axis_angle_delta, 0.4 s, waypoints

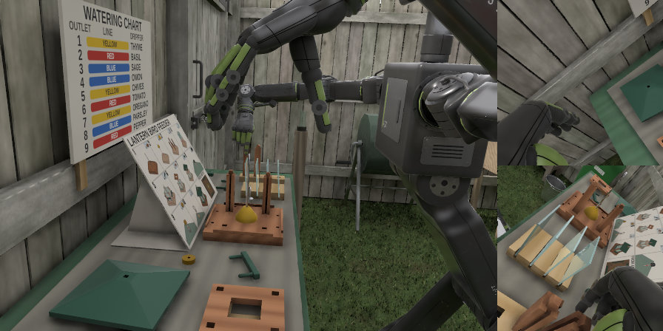R 486 -433 952, -1 0 -100, 1 100 0, 20, tips 15 23 124, 15 71 125, 7 43 74, -10 40 66, -22 39 59. L 389 543 1210, 0 0 -100, -100 0 0, 96, tips 15 12 123, 21 -106 124, 4 -106 125, -13 -107 122, -28 -104 102. Base. Camera 382 971 1271, 7 -96 -26, -100 -8 4

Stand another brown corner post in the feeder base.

right position: 0.0 0.0 0.0; rotation: -0.60 0.66 -0.46 0.5; gripper: 0.9; thumb: 0.0 0.7 0.0; index: 0.0 -0.9 0.0; middle: 0.0 0.0 0.0; ring: 0.0 0.0 -0.1; little: 0.1 0.0 -0.1
left position: 0.0 0.0 0.0; rotation: 0.53 -0.83 0.19 0.1
base: 0.0 0.1 0.0
